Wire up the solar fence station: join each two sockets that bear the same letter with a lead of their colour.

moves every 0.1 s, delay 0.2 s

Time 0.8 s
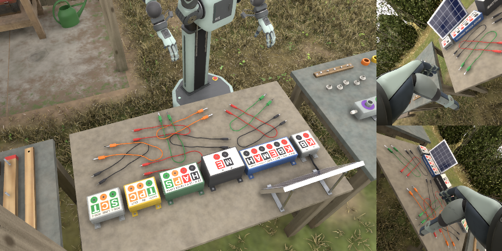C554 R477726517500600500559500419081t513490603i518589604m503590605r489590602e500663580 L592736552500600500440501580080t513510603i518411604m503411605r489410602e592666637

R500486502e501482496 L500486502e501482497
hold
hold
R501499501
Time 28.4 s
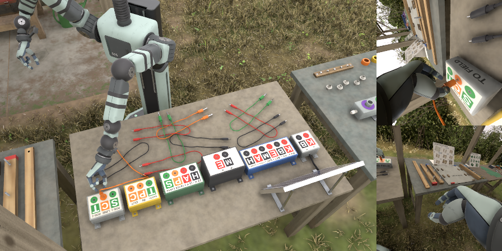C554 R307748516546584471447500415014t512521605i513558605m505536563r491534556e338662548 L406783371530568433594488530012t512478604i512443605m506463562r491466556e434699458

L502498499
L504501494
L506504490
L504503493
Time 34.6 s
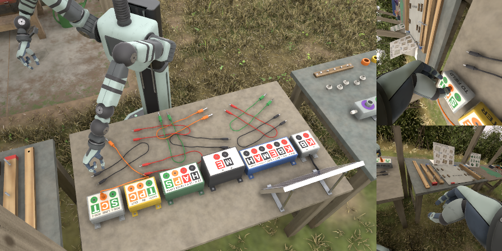C554 R307748516546584471447500415014t512521605i513558605m505536563r491534556e338662548 L404774391530590470590484541014t512479604i513442605m506463562r491466555e441684463

L504500524514492509500
L504501524514493510500
L504503524514493510500
L504504524513493510500
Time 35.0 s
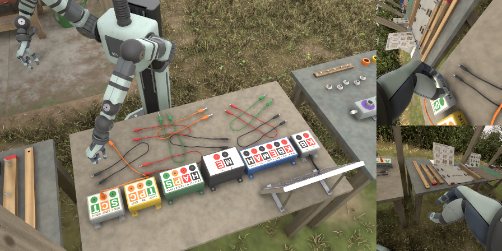C554 R307748516546584471447500415014t512521605i513558605m505536563r491534556e338662548 L404775402519598493587487548014t512479604i513442605m506463562r491466555e450680462

L504505523513494511500
L505506523513494511500
L505508523513494511500
L505510523513493512500
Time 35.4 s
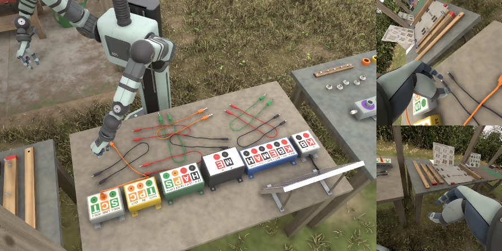C554 R307748516546584471447500415014t512521605i513558605m505536563r491534556e337662548 L405777412503599513584490554014t512479604i513442605m506463562r491466555e460680459

L505512522513493512500
L505513522512494512500
L504514521512495512500
L504516520512494513500
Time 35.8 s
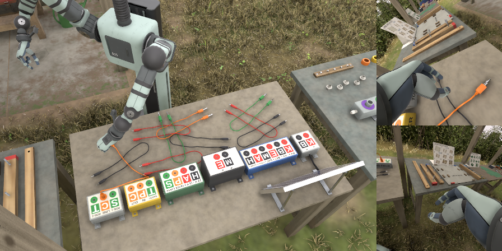C554 R308748516546584471447500415014t512521605i513558605m505536563r491534556e337662548 L406782422484594531579494561014t512479604i513442605m506463562r491466555e470685455

L504518519512494513500
L504520518512494513500
L503522514511495513500
L502524512510495513500
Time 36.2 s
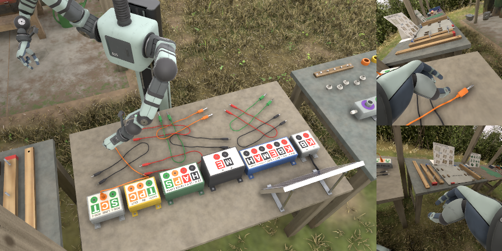C554 R308748516546584471447500415014t512521605i513558605m505536563r491534556e337662548 L407789431463582545575497566014t512479604i513442605m506463562r491466555e480697449

L501525510507496509500
L500523508503498504500
L499514505
hold
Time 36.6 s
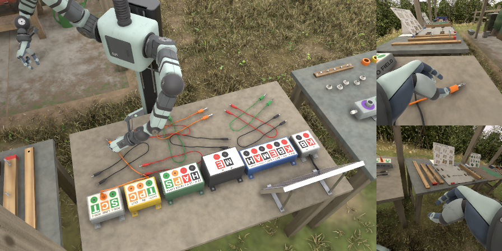C554 R308748516546584471447500415014t512521605i513558605m505536563r491534556e338662548 L407800435451571551571500570014t512479604i513442605m506463562r491466555e483711446

hold
hold
L499504503t500502500i500498500
L496509506
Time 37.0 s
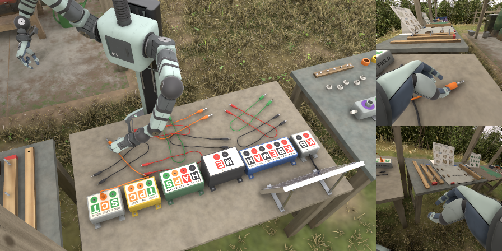C554 R308748516546584471447500415014t512521605i513558605m505536563r491534556e338662548 L406801435451571550571500570014t512479604i513442605m506463562r491466555e483712445

L495510507
L496509506
L498508504
L499507503
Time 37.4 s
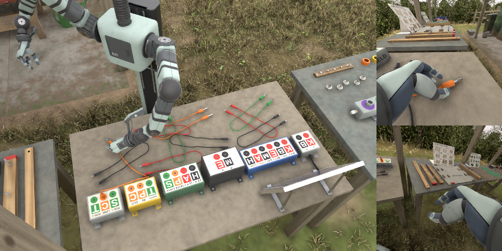C554 R308748516546584471447500415014t512521605i513558605m505536563r491534556e338662548 L404805438451571551571500570017t512481604i513440606m506463562r491466555e481715444

L499507503
L499506503
hold
L501502501
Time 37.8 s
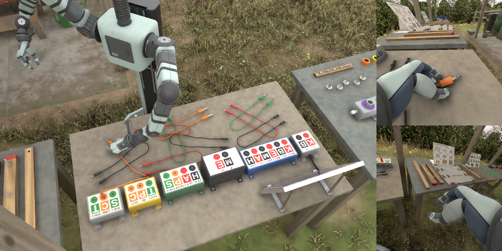C554 R308748516546584471447500415014t512521605i513558605m505536563r491534556e338662548 L403808439451571551572500570017t513481604i513440605m506463562r491466555e479718444

hold
Lt499501501
Lt499499501i499502500
L501502501500500500500t499495500i499505500
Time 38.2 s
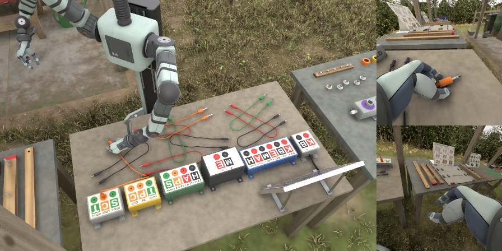C554 R308748516546584471447500415014t512521605i513558605m505536563r491534556e337662548 L403808439450571550572500570017t513481604i513440605m506463562r491466555e479718444

L501503501499500501500t499494500i500505500
Lt499494500i500506500
L502503502t499495500i501507500
Lt498494499i500507499
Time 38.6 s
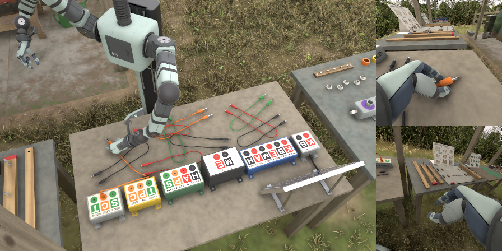C554 R308748516546584471447500415014t512521605i513558605m505536563r491534556e337662548 L403808438449570550572502570011t514478605i513443606m506463562r491466555e480719444

Lt498494499i500508499
Lt498494499i500507499
Lt498499499i500503499
Lt499491497i501509497m500500499r500500499
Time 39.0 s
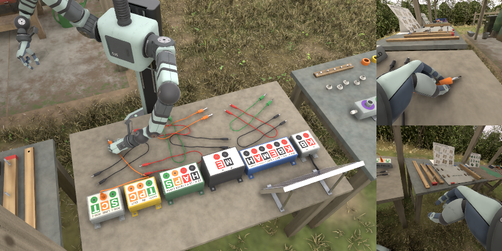C554 R308748516546584471447500415014t512521605i513558605m505536563r491534556e337662548 L403808439449570550572502570005t514474605i513448606m506463562r491466555e480719444

Lt500485495i503516494m500500497r500500497
Lt500481494i503519493
L502502501m500500497
L502500501m500500497r500500498
